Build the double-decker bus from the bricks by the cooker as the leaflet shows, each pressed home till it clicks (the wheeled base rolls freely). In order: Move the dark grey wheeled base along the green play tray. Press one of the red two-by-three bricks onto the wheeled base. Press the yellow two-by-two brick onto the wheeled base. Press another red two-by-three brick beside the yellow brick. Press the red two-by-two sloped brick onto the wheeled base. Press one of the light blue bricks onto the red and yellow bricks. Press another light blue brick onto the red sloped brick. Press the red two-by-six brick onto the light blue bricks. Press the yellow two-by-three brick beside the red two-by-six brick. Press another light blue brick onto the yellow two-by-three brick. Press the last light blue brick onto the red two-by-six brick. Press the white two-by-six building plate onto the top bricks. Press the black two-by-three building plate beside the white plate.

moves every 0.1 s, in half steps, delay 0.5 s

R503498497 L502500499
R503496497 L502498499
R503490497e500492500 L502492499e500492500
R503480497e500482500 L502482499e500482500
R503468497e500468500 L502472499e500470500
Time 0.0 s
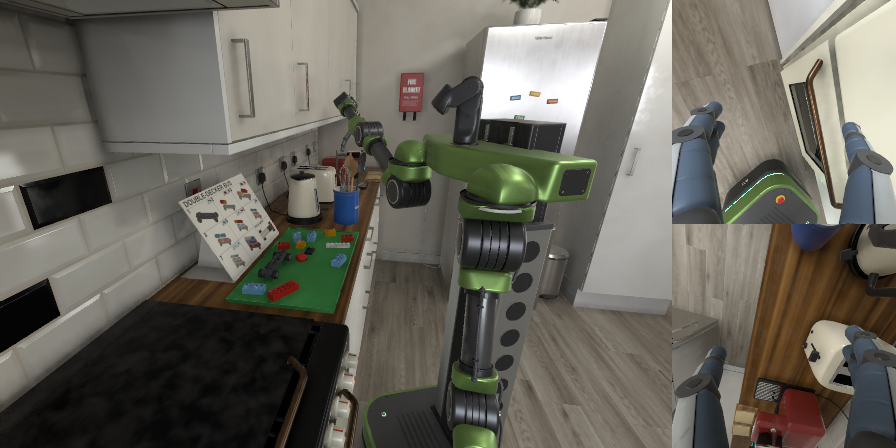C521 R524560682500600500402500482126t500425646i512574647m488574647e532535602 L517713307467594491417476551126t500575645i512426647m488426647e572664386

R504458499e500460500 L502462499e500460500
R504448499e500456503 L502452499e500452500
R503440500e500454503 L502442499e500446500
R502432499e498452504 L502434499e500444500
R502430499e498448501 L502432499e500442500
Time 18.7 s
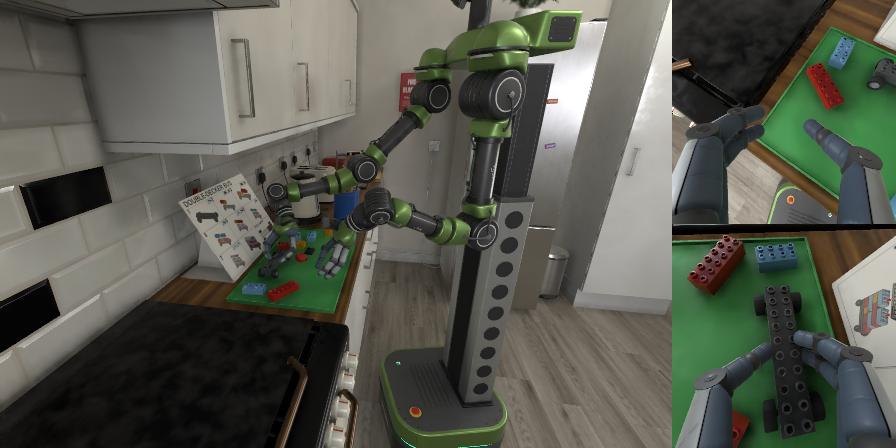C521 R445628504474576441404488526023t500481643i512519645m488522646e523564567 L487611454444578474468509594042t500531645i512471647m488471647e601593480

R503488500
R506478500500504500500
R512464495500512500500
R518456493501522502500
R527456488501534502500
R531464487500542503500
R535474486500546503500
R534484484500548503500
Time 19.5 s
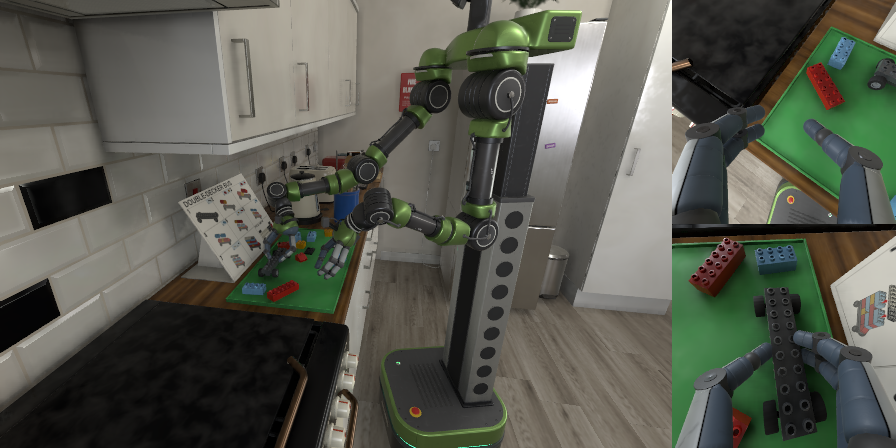C521 R445626504473576441405488528023t500481643i512519645m488523646e525566568 L487611454444578474468509594042t500531645i512471647m488471647e601593480

R534492484500548503500
R533498483500548503500
R534502484500546503500
R534506484500548503500t500524490i500480492m500475490
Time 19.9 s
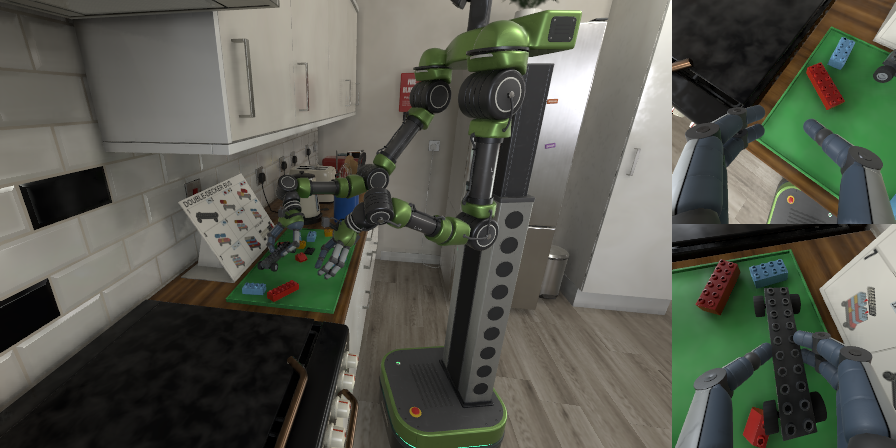C521 R449620502460576449413486548023t500481643i512519645m488523646e538576569 L487611454444578474468509594042t500531645i512471647m488471647e601593480

R534512484500548503500
R533516483501548502500
R531522484501546502500
R528526484501544502500
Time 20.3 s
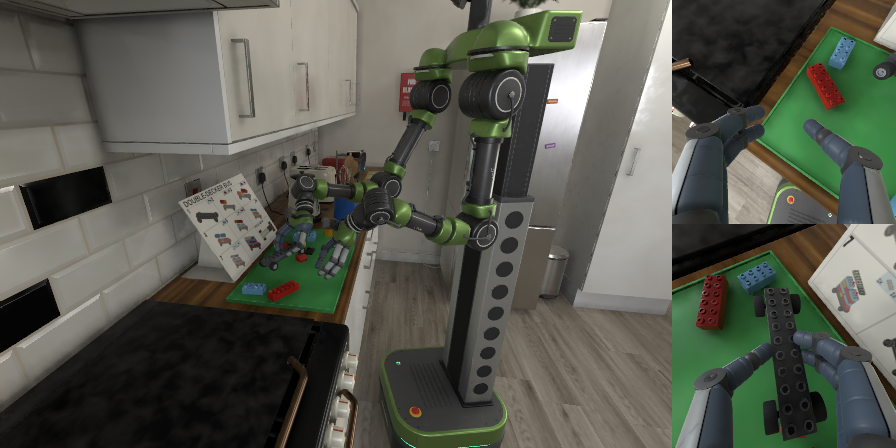C521 R454619499447576463430485570023t500481643i512519645m488523646e549583570 L487611454444578474468509594042t500531645i512471647m488471647e601593480

R527528485500538503500
R524526488500532503500
R518520493500524500500
R512516495500516500500
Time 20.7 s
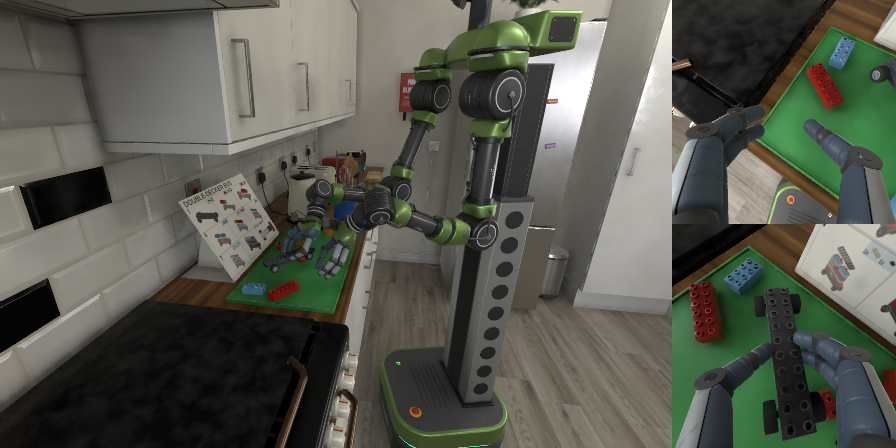C521 R459622497438576480452484586023t500480644i512519645m488522646e558586569 L487611454444578474468509594042t500531645i512471647m488471647e601593479

R507512499
R503512500
hold
hold
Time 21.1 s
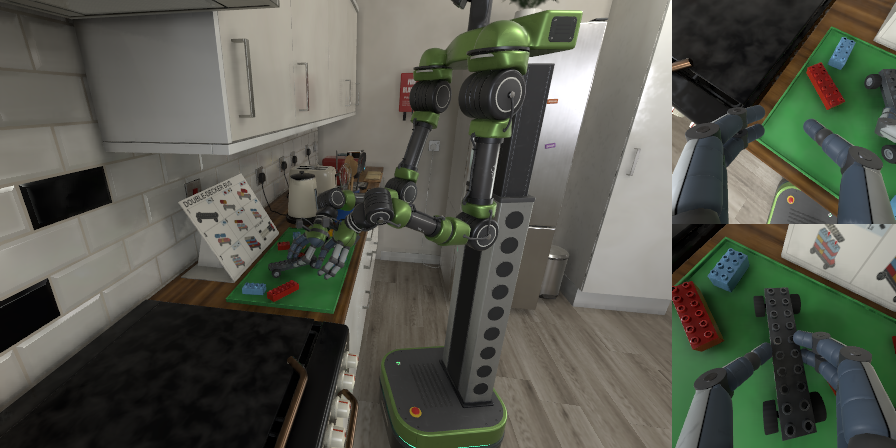C521 R463627495435575493470483594023t500480644i512519645m488522646e563587568 L487611454444578474468509594042t500531645i512471647m488471647e601593479

hold
hold
hold
R503500503t500520493i500484494m500479492
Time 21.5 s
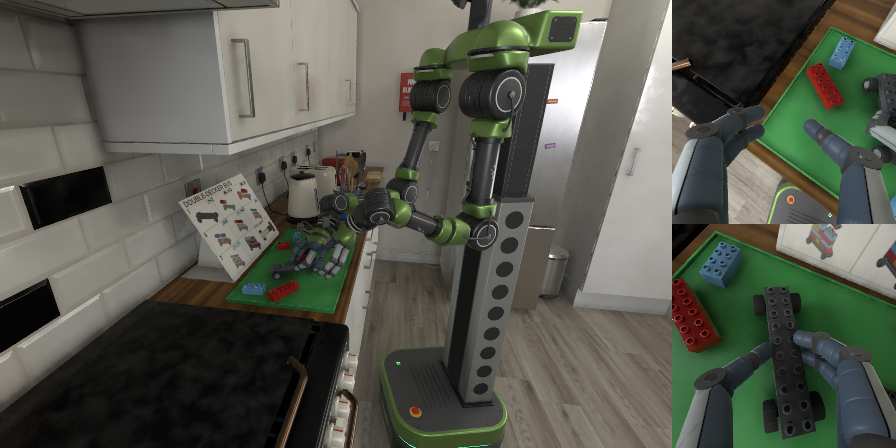C521 R463629495434575495474483595023t500480644i512518645m488522646e563587568 L487611454444578474468509594042t500531645i512471647m488471647e601593479

R503498503t500508498i500494498m500492498
Rt500499500i500501500m500501500
Rt500498500i500502500m500502500
R501496502t500497500i500503500m500503500
R501494502t500497500i500504500m500504500
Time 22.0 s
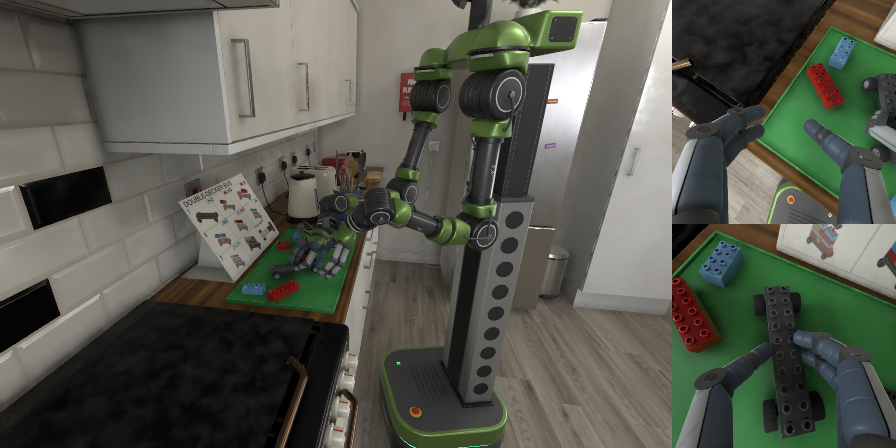C521 R463629495434575495474483595023t500480644i512518645m488522646e563587568 L487611454444578474468509594042t500531645i512471647m488471647e601593479

R501486502t500492500i500509501m500506500
R501478504t500493501i500508501
R497460515t500494501i500506501
R492446533500502500500t500499501i500502501m500500499
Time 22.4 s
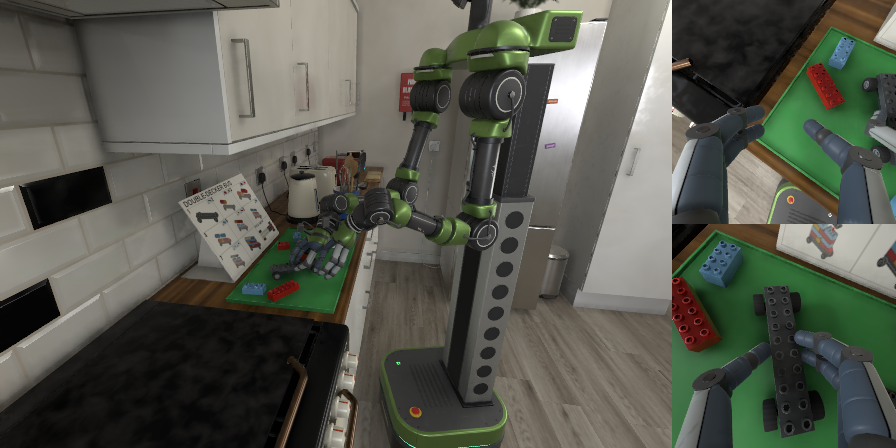C521 R463629495435575495473483595028t500477644i512521645m488525647e563587568 L487611454444578474468509594042t500531645i512471647m488471647e601593479

R482442562499504498500i500501500m500499500
R473450589
R465466611497504497500
R462482619497504497500
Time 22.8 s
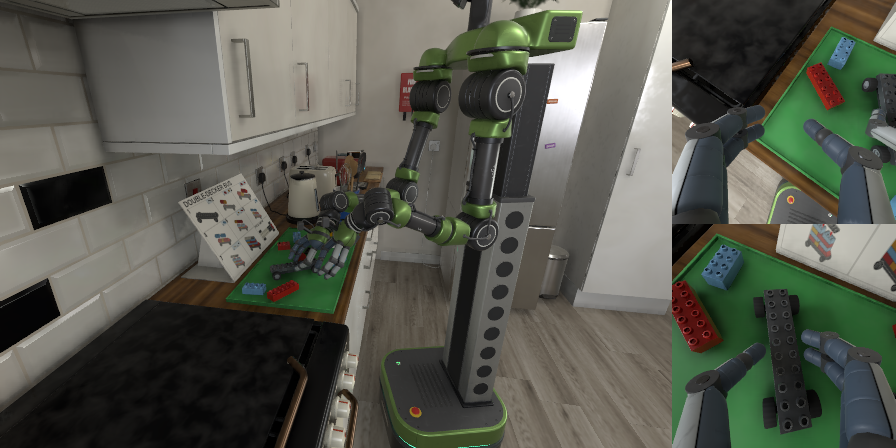C521 R463626495435575495473483595043t500470645i512529646m488530647e563587568 L487611454444578474468509594042t500531645i512471647m488471647e601593479

R460498623497506497500t500499500
R462510622499506498500
R463518618497506500500
R465524611
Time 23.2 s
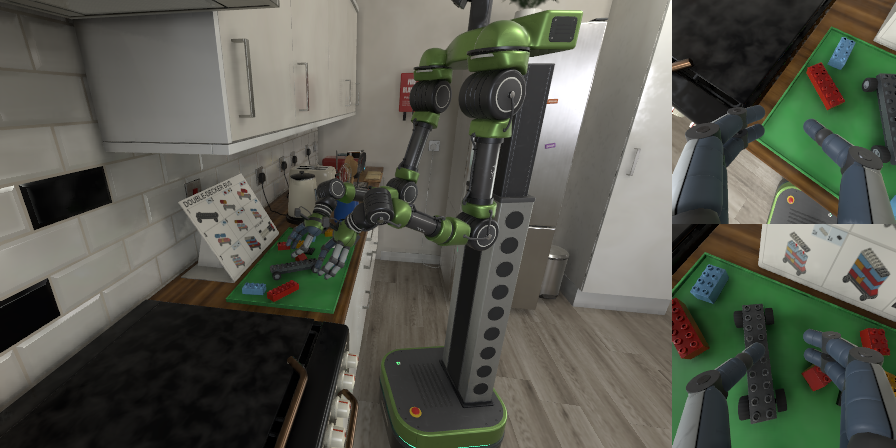C521 R458617510435576495475485596042t500470646i512530646m488529647e563588572 L487611454444578474468509594042t500531645i512471647m488471647e601593479

R471526596499504498500
R478526576499504498500
R486522554
R492518533
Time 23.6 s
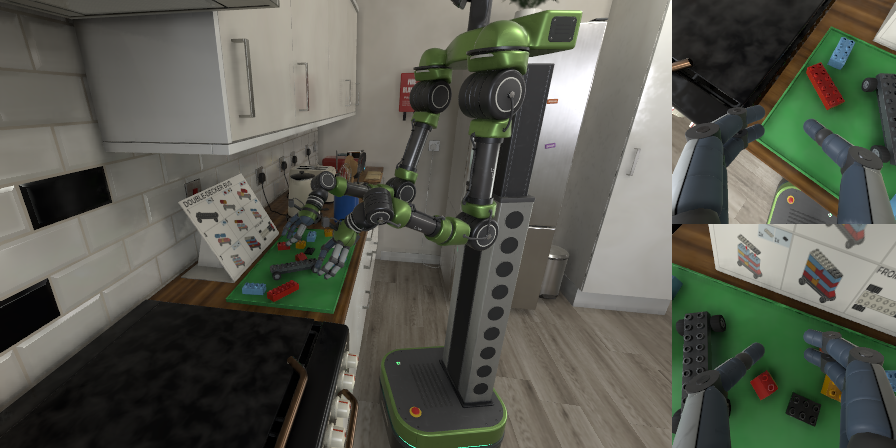C521 R452618528436577496478486596043t500469646i512530646m488529647e563589578 L487611454444578474468509594042t500531645i512471647m488471647e601593479

R497510518
hold
hold
hold
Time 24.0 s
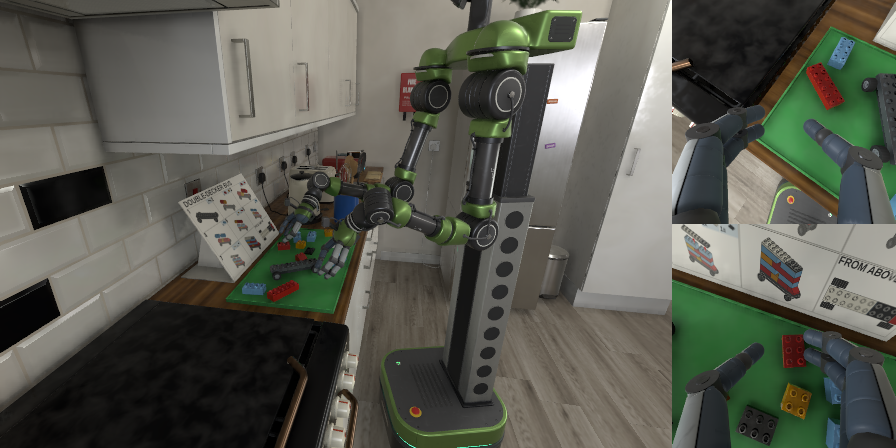C521 R448623542437577496479488597043t500469646i512530646m488529647e562589582 L487611454444578474468509594042t500531645i512471647m488471647e601593479

hold
hold
hold
hold
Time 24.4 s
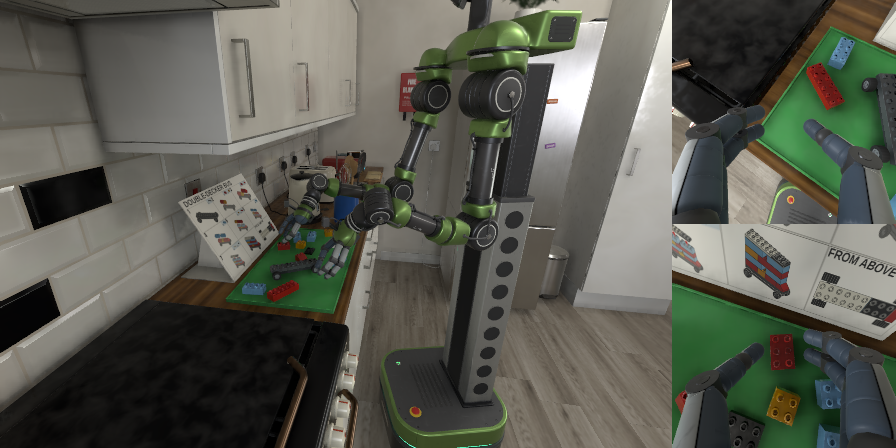C521 R447624544437577497480487597043t500469646i512530646m488529647e562589582 L487611454444578474468509594042t500531645i512471647m488471647e601593480

R502506499
R502516499
R502530499
R503538500500502500500
R503536500
R503528500
hold
R503506500
hold
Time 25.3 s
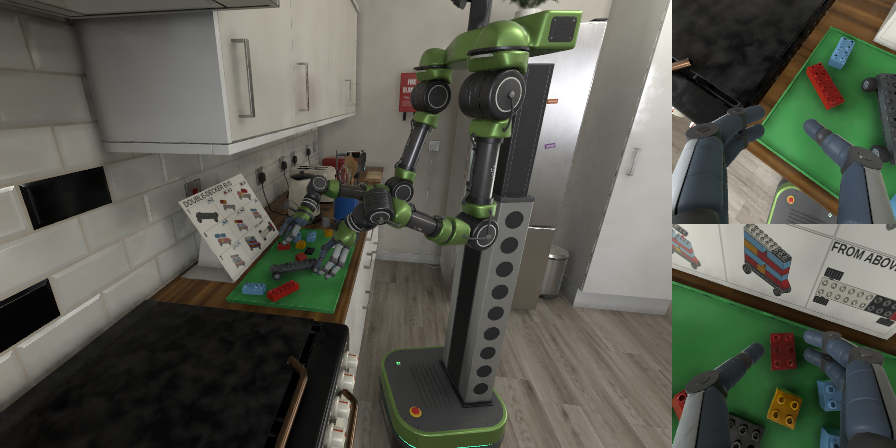C521 R447627544437577497480487597043t500469646i512530646m488529647e563589582 L487611454444578474468509594042t500531645i512471647m488471647e601593479

Rt500505500i500496500m500496500
Rt500512500i500488500m500488500
Rt500512500m500488500
R500500500t500504499i500497500m500497500
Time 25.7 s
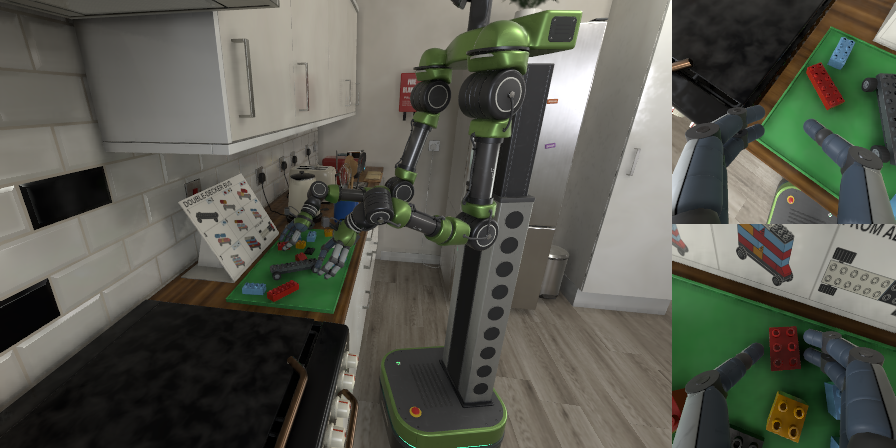C521 R447632544437578497481487597043t500469646i512530646m488529647e563590582 L487611454444578474468509594042t500531645i512471647m488471647e601593479

Rt500512495i500492497m500490496
Rt500522490i500485494m500482493
Rt500519492i500487495m500484494
R503500500t500519492i500487496m500482493
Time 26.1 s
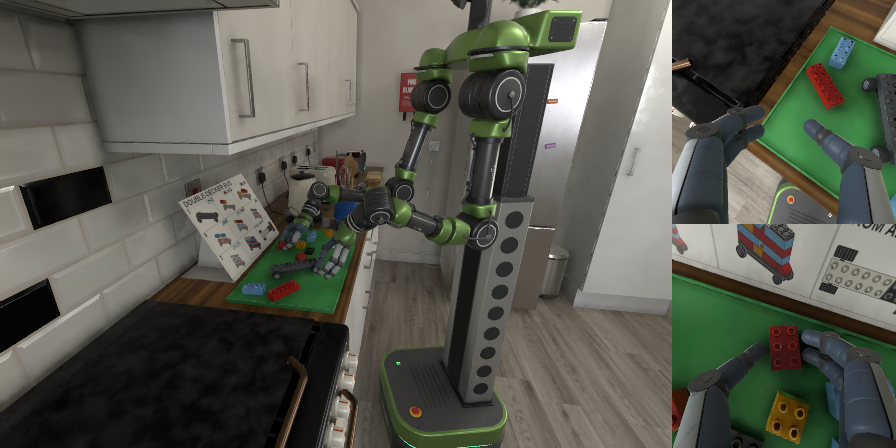C521 R447632544437577497481487597029t500476646i512523647m488523647e563590582 L487611454444578474468509594042t500531645i512471647m488471647e601593479

Rt500522491i500484495m500479492
Rt500521491i500485495
Ri500484494
Rt500524489i500482493m500476490
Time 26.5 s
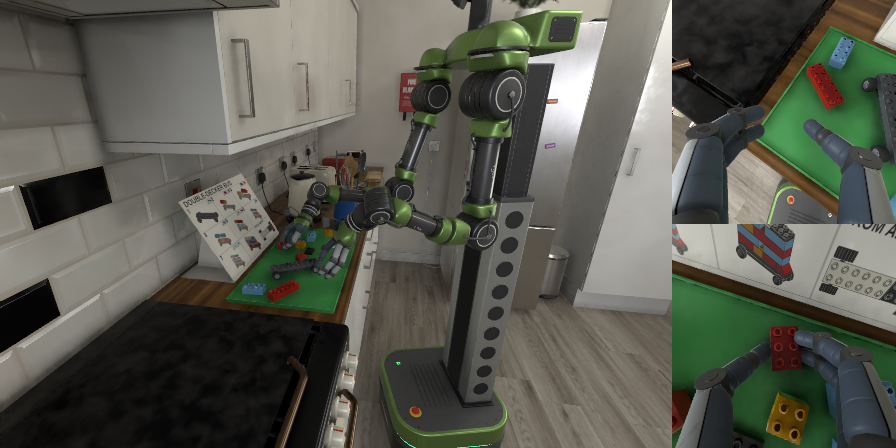C521 R447632544437577497481487597024t500480644i512520645m488522647e563589582 L487611454444578474468509594042t500531645i512471647m488471647e601593479

Rt500525488i500481492m500475490
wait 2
R504494492
R503486479500498500500
R505474454500496503500
R506462430501494504500
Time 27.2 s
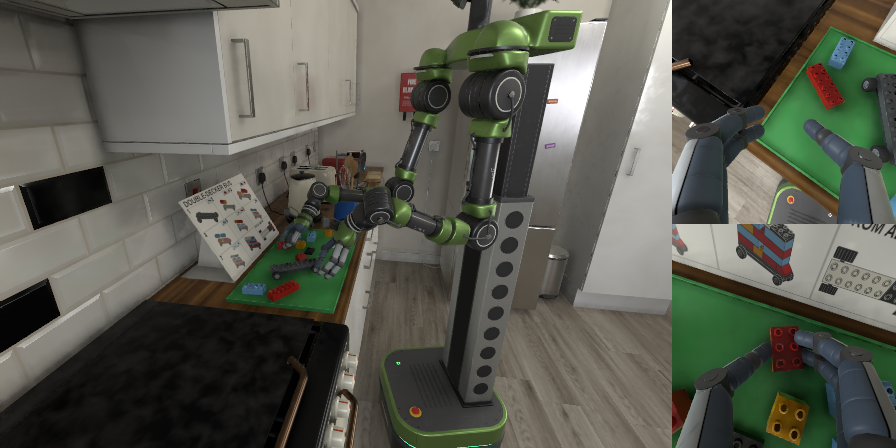C521 R447632544437577498481487597023t500481644i512520646m488522647e563590582 L487611454444578474468509594042t500531645i512471647m488471647e601593479

R507456403501492504500
R508454383502490506500
R509458369501490507500
R510466363501488507500
R510474363501488507500
